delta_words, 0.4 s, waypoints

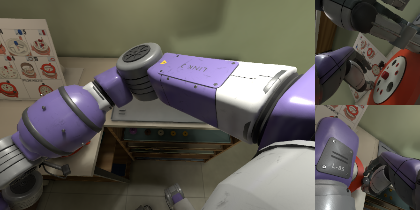R -257 466 155, 1 100 1, 14 -1 99, 21, tips 14 29 124, 24 66 125, 6 64 126, -10 43 56. L -383 458 201, -47 67 58, -1 65 -76, 30, tips 14 -25 124, 24 -70 126, 6 -69 126, -10 -40 66. Base. Head -29 60. Camera 534, 0 86 51, 100 0 0

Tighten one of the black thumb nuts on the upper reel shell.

R right 0 ccw 51 open 6t500497500i500502500m500505500r500499505 L down 6 near 1 tipaway 0 open 15t506516501i500500500m500500500r500500500 B500501500 E497496
